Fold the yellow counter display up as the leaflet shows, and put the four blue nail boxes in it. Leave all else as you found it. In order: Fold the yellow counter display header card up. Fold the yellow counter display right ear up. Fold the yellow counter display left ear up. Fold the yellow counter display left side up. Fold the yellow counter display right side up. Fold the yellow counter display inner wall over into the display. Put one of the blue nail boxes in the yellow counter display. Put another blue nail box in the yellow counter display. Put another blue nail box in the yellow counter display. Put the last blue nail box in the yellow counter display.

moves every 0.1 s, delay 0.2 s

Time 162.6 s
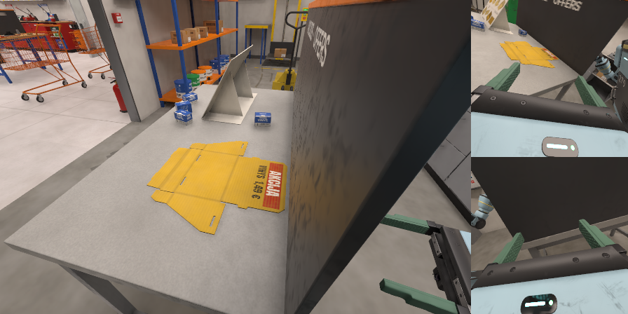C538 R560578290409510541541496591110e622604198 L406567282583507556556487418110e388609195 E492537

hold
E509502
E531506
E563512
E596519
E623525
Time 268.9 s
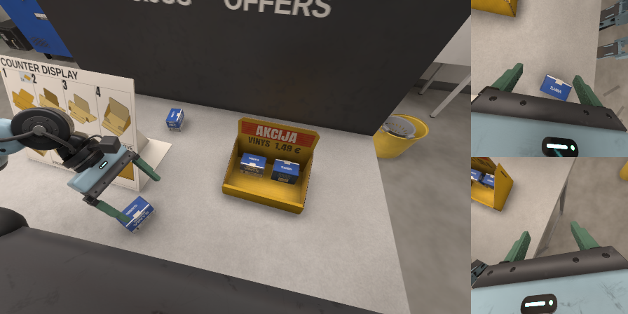C553 R612579276482582555595500531080e637553172 L445604299549584477457500410100e360542262 E512552

L486502497500507501500
hold
L500500500500501501500
L500500500
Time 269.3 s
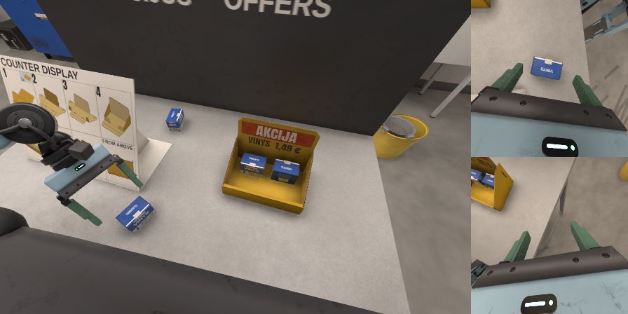C553 R612579276482582555595500531080e637553172 L436605297546584469444500417100e359543259 E512552

L501502500
L507514499502499503500
L512526498504499506500
L512527497503499505500
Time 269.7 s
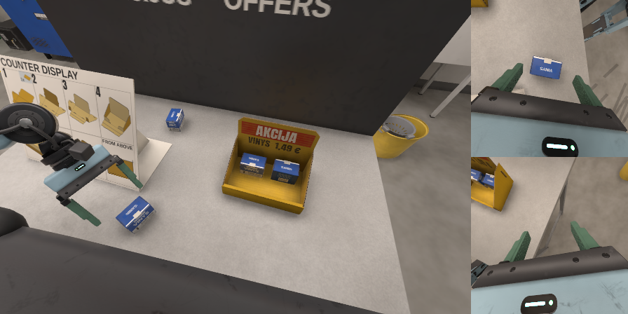C553 R612579276482582555595500531080e637553173 L436606297545584470443500418100e360543261 E512552

L508524497
L505522496
L505521496
L503513498
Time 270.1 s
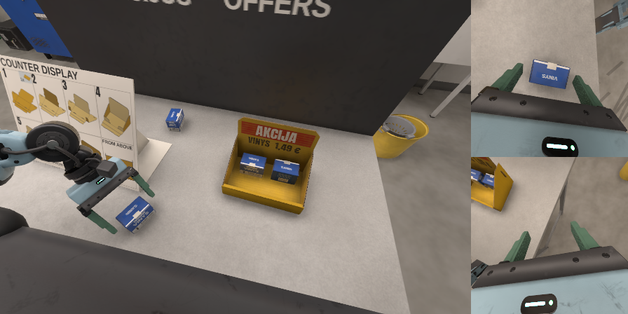C553 R612579276482582555595500531080e637553172 L441617296540588473444499417100e362544267 E512552

hold
hold
L500500500501500500460
L500500500
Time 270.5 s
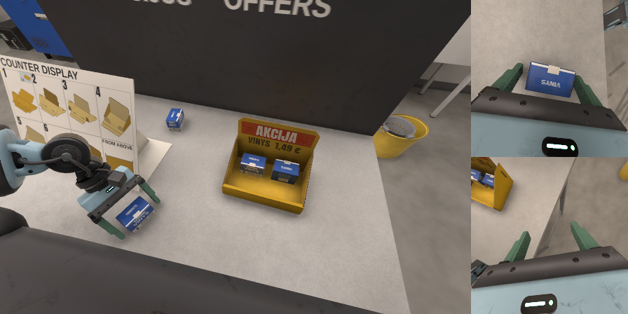C553 R612579276482582555595500531080e637553172 L442622295540588473444500417100e362544268 E512552

hold
hold
hold
hold
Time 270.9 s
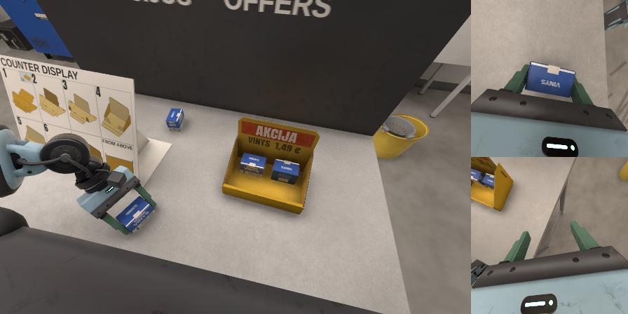C553 R612579276482582555595500531080e637553172 L442622295540588474444500417070e362544268 E512552

L500498500
L500488500
L502477501500499500500
L508474502500492500500
L514477505500484500500
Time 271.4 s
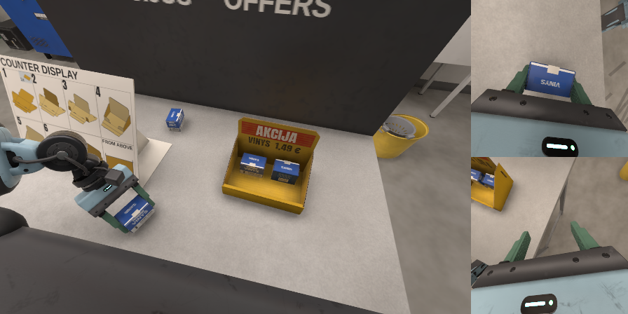C553 R612579276482582555595500531080e637553172 L442617295540588474445500417070e362544266 E512552

L520483506500481500500
L524487507500481500500
L526489507500481500500
L526491508500480500500e507493515
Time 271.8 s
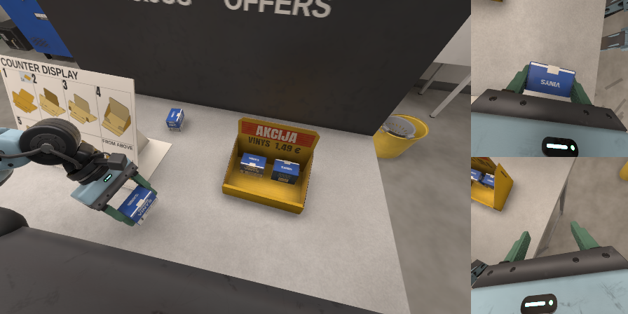C553 R612579276482582555595500531080e637553172 L450609297545588485468500405070e362543266 E512552

L526492508500480499500
L526493508500481499500
L525494508500481500500
L526494509501480500500
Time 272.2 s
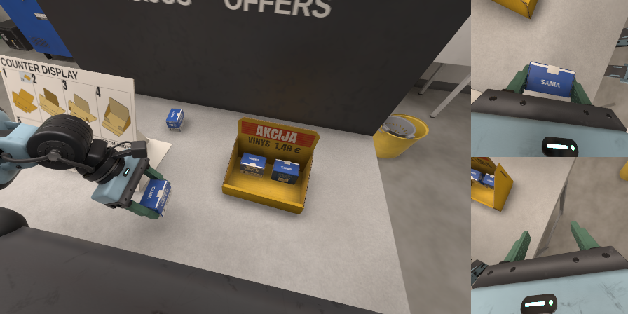C553 R612579276482582555595500531080e637553173 L461606301548588498497500400070e366540274 E512552

L526494511501480500500
L527495511500480500500e522492529
L526495511500480500500e527490530
L526496510500480500500
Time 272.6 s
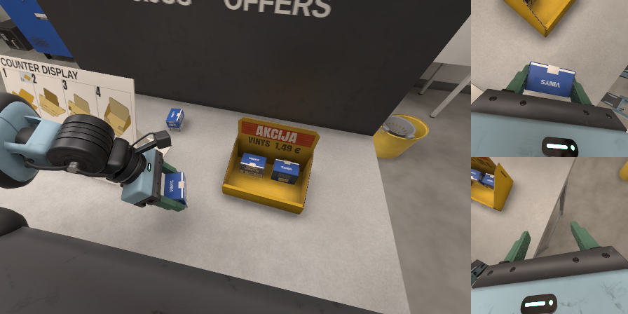C553 R612579276482582555595500531080e637553173 L473604305546588513526500403070e374537285 E512552

L526496508500480500500
L525496506500480499500
L524496505501481499500
L523497504501481500500
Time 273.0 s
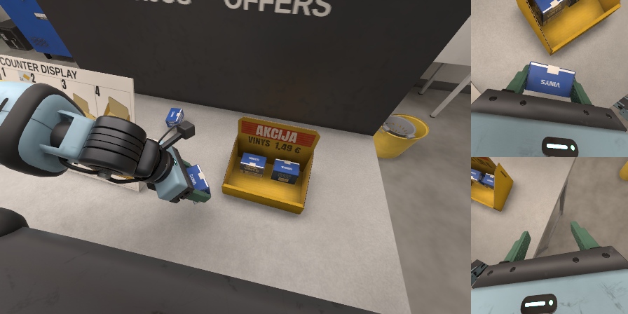C553 R612578275483582555595500531080e637553172 L484602308541588525553500415070e387535297 E512552

L524497504500480500500
L524497505500480500500e544498521
L524497506500480500500e544496519
Re500499499 L524497507500480500500e543498516
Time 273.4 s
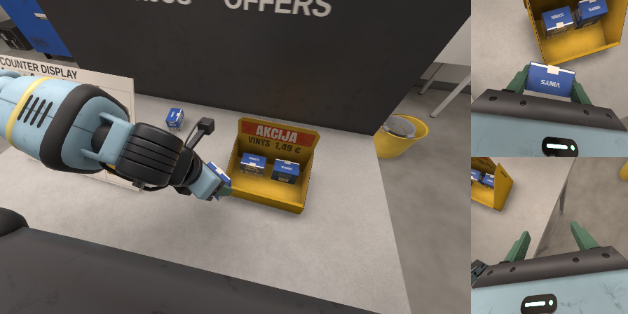C553 R612579275482582555595500531080e637553172 L494601310532588536575500434070e404536307 E512552

L524498507500481500500e545501512
L525496507501481500500e544499510
L523498506501481500500
L521498505501483500500
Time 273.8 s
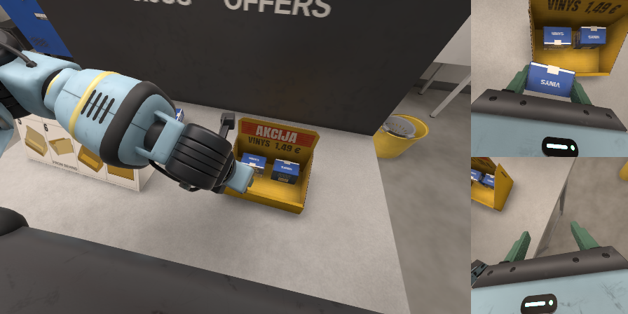C553 R612579276483582555595500531080e637552172 L505600313520588544591500458070e423536313 E512552

L513497504501490500500
L504500501500497500500
hold
hold
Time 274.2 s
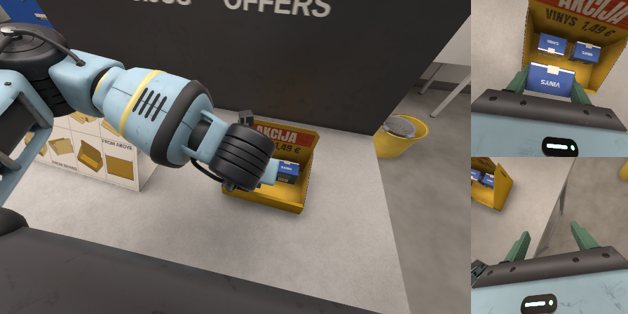C553 R612579275482582555595500531080e637552172 L511599315512587547596501474070e433536314 E512552

L502514510
L503528519500499499500
L502535516e500519501
L501534507e503518500
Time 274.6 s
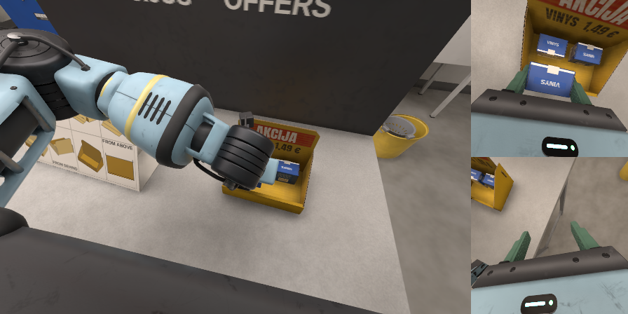C553 R612579275482582555595500531080e637552172 L512605319512588547597500474070e433540315 E512552

L501529501e503517500
L501522500e501513500
L500516500
L500510500500500500514
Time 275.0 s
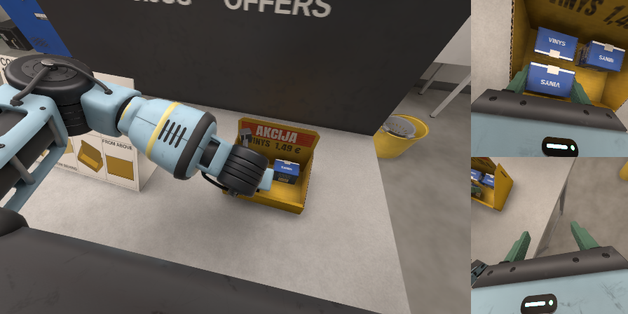C553 R612579275482582555595500531080e637552172 L512618321513587547597500475070e434547314 E512552

L499506500500500500506
hold
hold
hold
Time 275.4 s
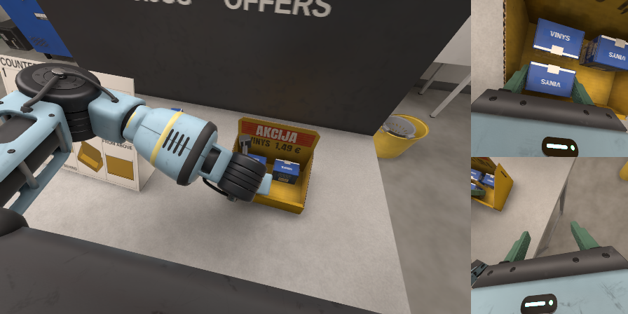C553 R612578275482582555595500531080e637552172 L512621321513587547597500474076e435549314 E512552

hold
L500482499
L500465498
L497458495e495472500
L494462492
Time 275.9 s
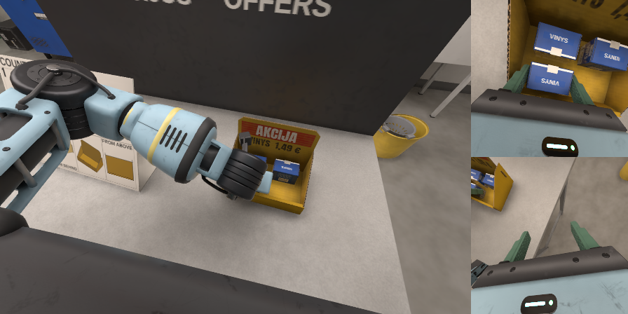C553 R612578275482582555595500531080e637552172 L512614320513587547597500475076e434545314 E512552

L490472494500501500500
L487484497500502500500
L484489499500503500500
L482489500500503500500
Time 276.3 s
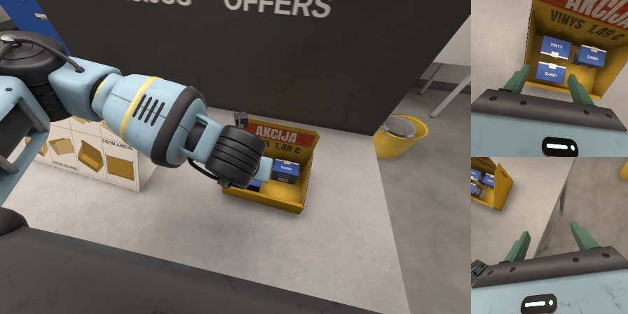C553 R612579276482582555595500531080e637552172 L508602318514587547596499473076e429538314 E512552

L479489500500503500500
L476488500501503500500
L473486500501504500500e466489490
L471485500501505500500e461489487
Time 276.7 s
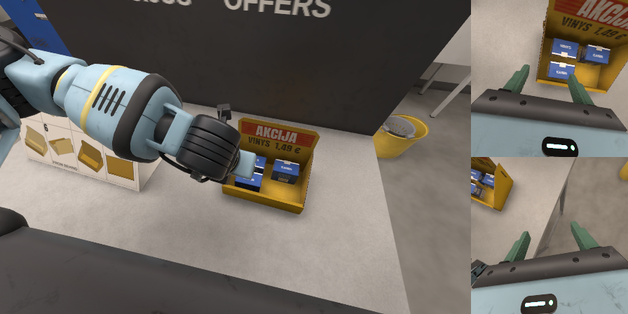C553 R612579276482582555595500531080e637552172 L499597318516587547595500468076e417535312 E512552

L467484501501505500500e457490482
L465482502500505499503
L463481506500506499500
L461482509501506500500
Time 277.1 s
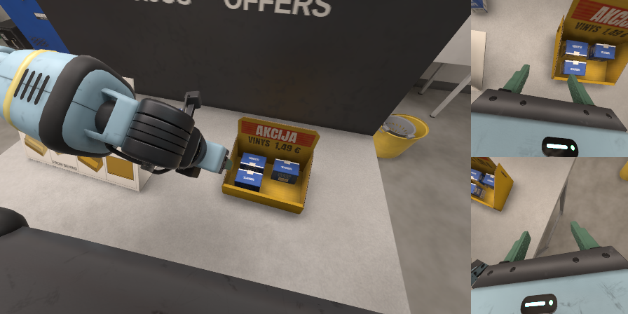C553 R612579276482582555595500531080e637552172 L485590319521586547592499461077e399531304 E512552

L459481511502506500500
L457481511501507499500
L453481508501507499500
L451482504501506499500
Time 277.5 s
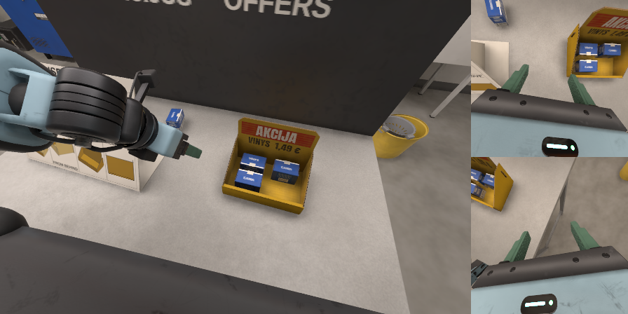C553 R612579276482582555595500531080e637552172 L467582323526585546588499452079e377532288 E512552

L451484498501506499500
L451486493501507500500
L451488488501507500500
L450492486501507499500e481523438
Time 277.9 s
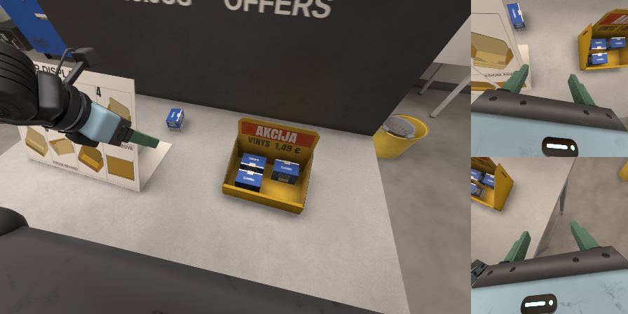C553 R612579276482582555595500531080e637552172 L446574322531584545583499444079e360538263 E512552

L451502489501508499500e488527441
L455511493502507500500
L470517497501506500500
L485520499500504500500
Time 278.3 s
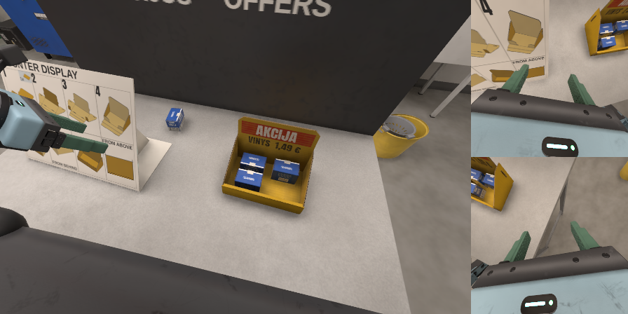C553 R612578276482582555595500531080e637552172 L425574318537582544576500435079e355548239 E512552

L496513500
hold
L500500500
hold
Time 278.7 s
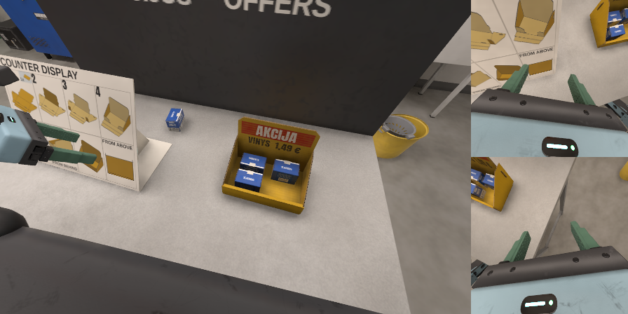C553 R612579275482582555595500531080e637552172 L421579317539582542574500433079e354550234 E512552

hold
B500502500
B501504501
B501508502
B501511503
B501515504
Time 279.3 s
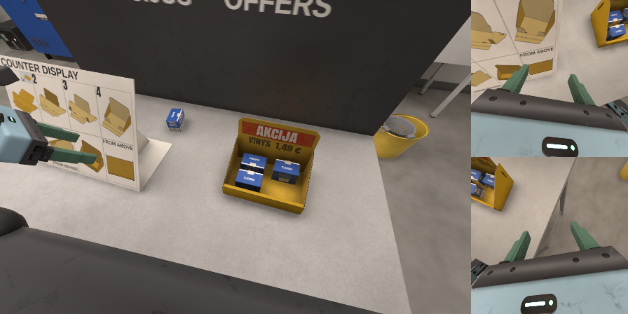C553 R612579276482582555595500531080e636552173 L421579317539582542574500433079e353550234 E512552

B502517505
B502520506
B502523506
B502526507
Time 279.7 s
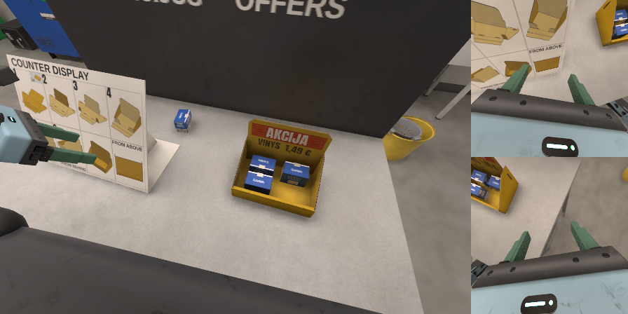C553 R612579276482582555595500531080e636552173 L421579317539582542574500433079e353550234 E512552

B503528508
B503530508
B503532508
B503534509
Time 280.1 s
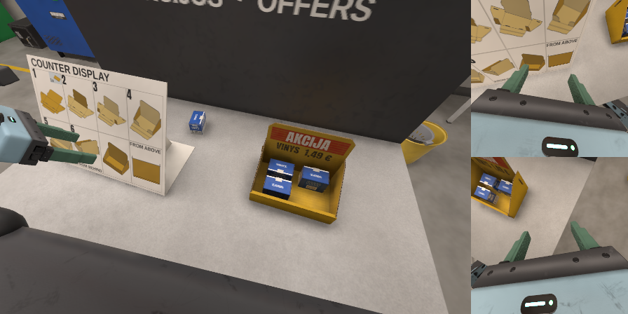C553 R612579276482582555595500531080e636552173 L421579317539582542574500433079e353550234 E512552

B503536510
B504537510
B504538510
B504539511
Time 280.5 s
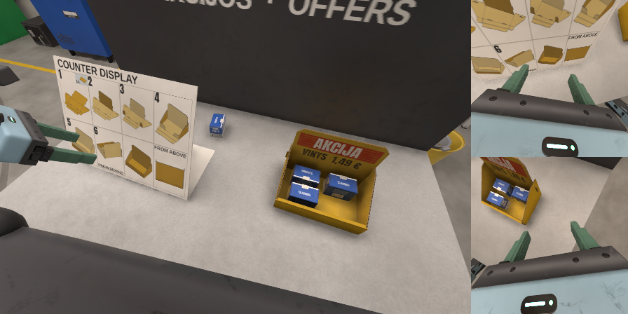C553 R612579276482582555595500531080e635552174 L421579317539582542574500433079e352550234 E512552

B503539511
B503539511
B504540510
B504540510
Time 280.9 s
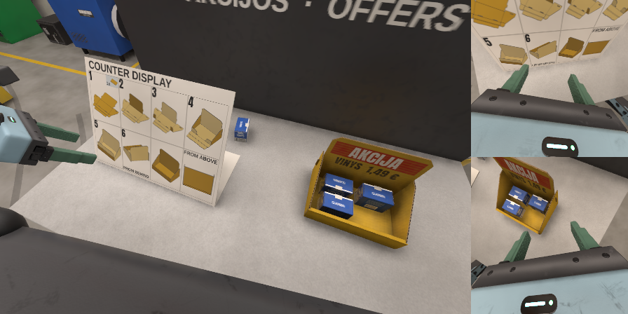C553 R612579275482582555595500531080e635552173 L421579317539582542574500433079e352550234 E512552

B504539511
B503537511
B503536510
B503535509
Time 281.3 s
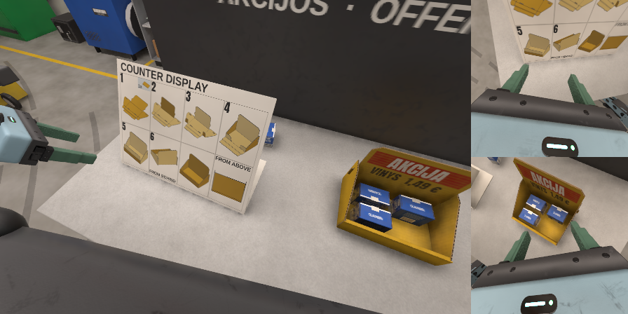C553 R612579275482582555595500531080e636552173 L421579317539582542574500433079e352550234 E512552

B504534509
B503532509
B503530508
B503528507
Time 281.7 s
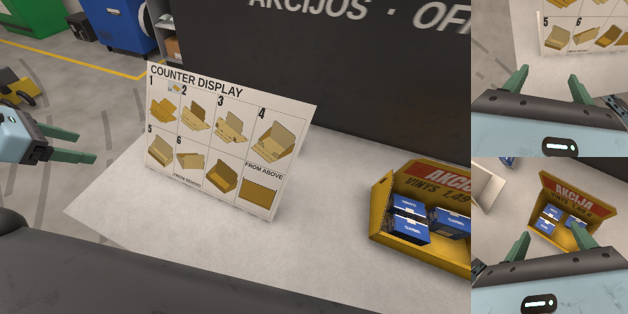C553 R612579275482582555595500531080e636552173 L421579317539582542574500433079e353550234 E512552

B502525507
B502522506
B502520505
B502517505
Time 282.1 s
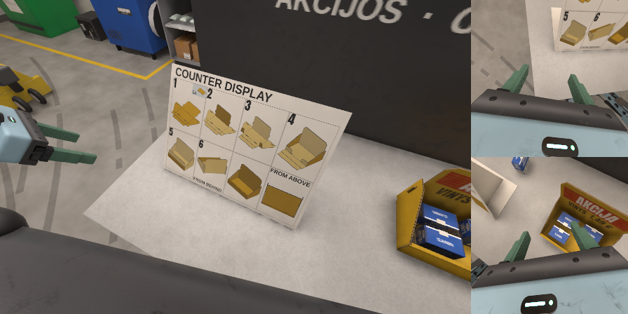C553 R612579275483582555595500531080e636552173 L421580317539582542574500433079e353550234 E512552

B501513504
B501510503
B501507502
B501504501
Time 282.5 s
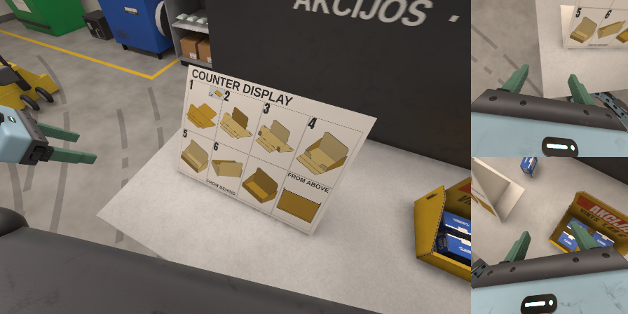C553 R612579275483582555595500531080e637552172 L421580317539582542574500433079e354550234 E512552

hold
hold
hold
hold
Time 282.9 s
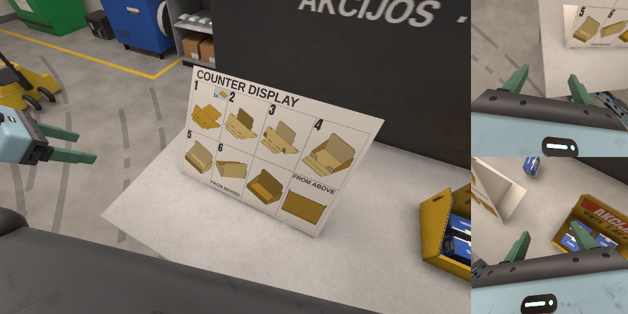C553 R612579275482582555595500531080e637552172 L421579317539582542574500433079e354550234 E512552

hold
E499499
E486497
E459493
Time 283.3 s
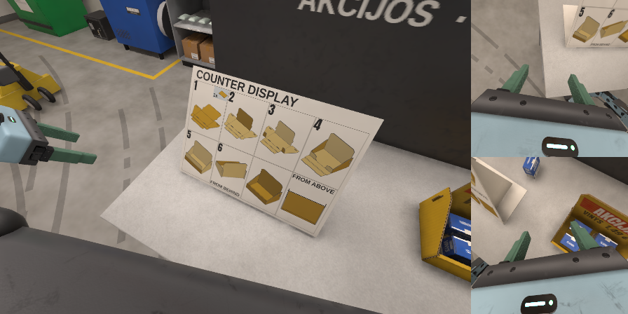C553 R612579275482582555595500531080e637552172 L421579317539582542574500433079e354550234 E512552

E424488
E392483
E371479
E363478
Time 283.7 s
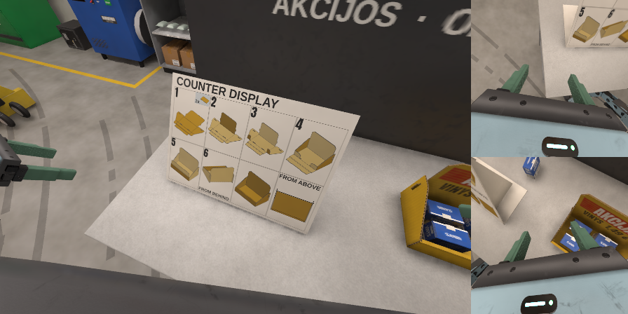C551 R601579296472582550587500549080e646553200 L405580299530582549586500448079e356550205 E501550

E369479
E389482
E422487
hold
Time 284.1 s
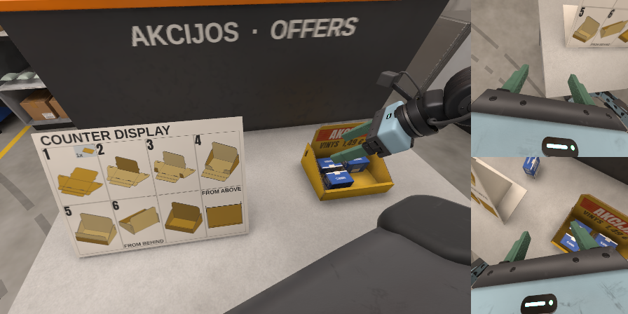C545 R549581338449582527547500588080e639555282 L383582235498582557600500503079e393552129 E468545

hold
hold
hold
hold
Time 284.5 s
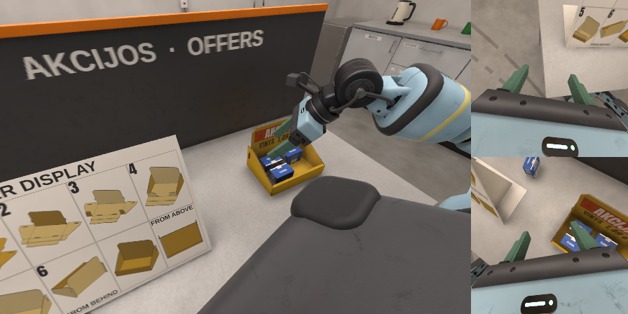C543 R526582345445582516528500596080e626555308 L384583210487582556597500523079e416553108 E456543

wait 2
R500497507500498500500
R500494513500496500503
R498492517500495500500
R494492518500494500500
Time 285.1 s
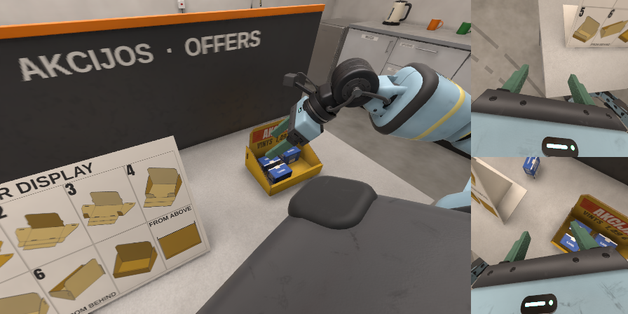C543 R526581347444582515526500597080e625555310 L384583210487582556597500524079e416553108 E456543

R489493519500493500500
R485495520500493500500
R480496521500492500500
R475498521500491500505
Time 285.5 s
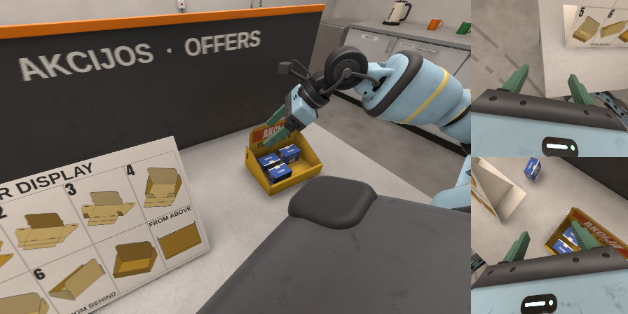C543 R522578355443582509516500599083e619550317 L384583210487582556597500524079e416553108 E456543

R469500520501490500500
R464501518501489500503
R460504517500488500500
R457506515500487500503e458482525
